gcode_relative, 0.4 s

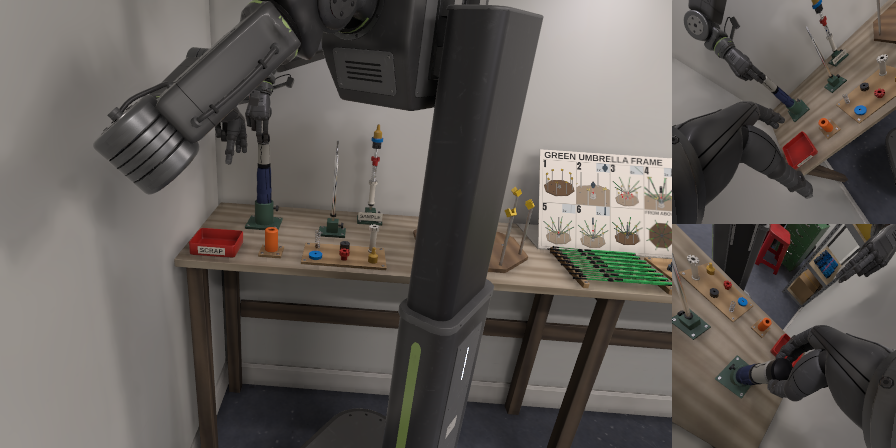R 553 -131 270, 15 -17 -97, -61 76 -22, 27, tips 13 20 104, 20 59 105, 5 60 105, -8 35 47, -18 35 43. L 356 130 302, 0 0 -100, -58 81 0, 81, tips 13 11 103, 20 -89 104, 5 -90 105, -8 -34 55, -18 -33 50. Base. Camera -380 720 545, 56 -73 -39, -77 -63 6

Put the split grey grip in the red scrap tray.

T1 G91 G1 X0.7 Y-0.2 Z3.9 A0.2 B0.0 C35.8 S12.0
T1 M100 (ring) -0.9 1.3 -0.2
